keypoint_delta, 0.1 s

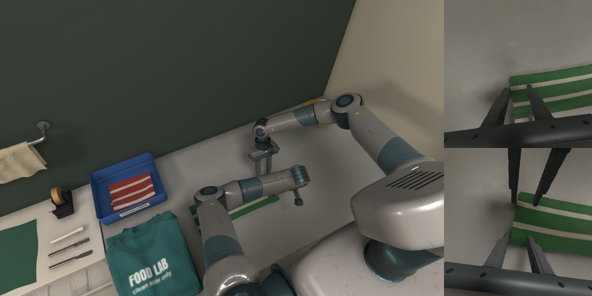R 159 1089 668, 7 95 -31, -91 -7 -42, 42. L 198 1089 572, -19 95 25, -90 -7 -42, 43. Base. Camera 1119, -3 79 61, 100 4 0

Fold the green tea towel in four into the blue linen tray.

R500503499 L500504500 B500500500
